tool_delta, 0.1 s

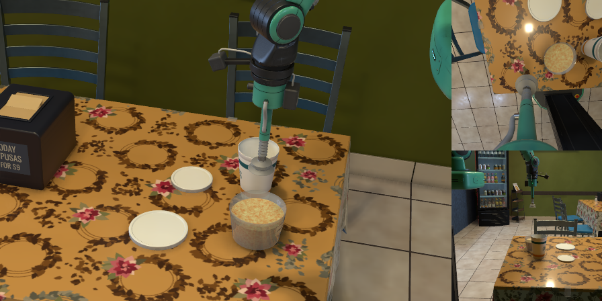R 91 711 1070, -2 100 -1, 21 1 98, 40. Camera 949, 2 53 84, 100 -4 0

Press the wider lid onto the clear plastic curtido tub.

R537514533501503500500
